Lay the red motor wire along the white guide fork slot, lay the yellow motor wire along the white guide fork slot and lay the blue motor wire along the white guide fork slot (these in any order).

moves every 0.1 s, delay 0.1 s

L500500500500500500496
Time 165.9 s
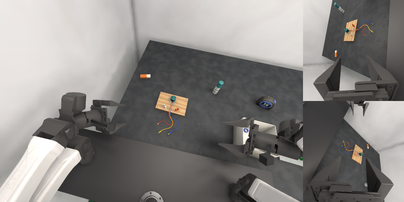C561 R561625294424547545508438578075 L473635317559565547507553416075

L504502501501502504500
L511504504503505509491
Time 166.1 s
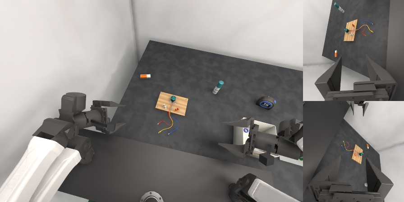C561 R561625294424547545508438578075 L473635317559566547507554416071

L520506506507510516500
L528507509512516523492
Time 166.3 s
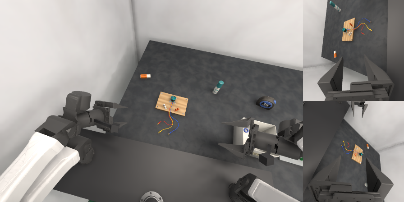C561 R561625294424547545508438578075 L477638317554571544494556417062

L534507511515519527500
L536508512515520529491
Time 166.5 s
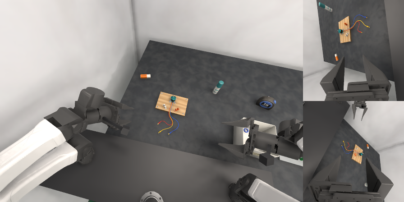C561 R561625294424547545508438578075 L483640319547576545473560425054

L538508511515520529500
L537511511514520529494
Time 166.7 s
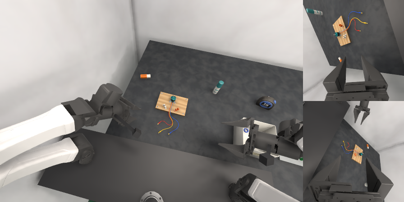C561 R561625294424547545508438578075 L489641321539579546457560433045

L537512510514520529500
L537513509513520529500
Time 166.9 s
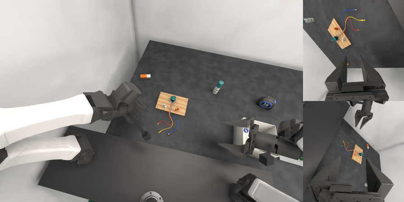C561 R561625294424547545508438578075 L497644324527582550433554449039

L539516508513521530500
L538519507513520530500
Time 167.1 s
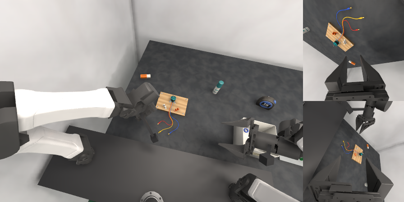C561 R561625294424547545508438578075 L505647325518582555417543464039

L538521507513520531500
L538522507513520531500
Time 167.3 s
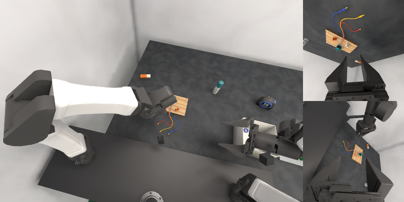C561 R561625294424547545508438578075 L513651327510579560406527479039

L533520506512518527500
L525517504509514522500
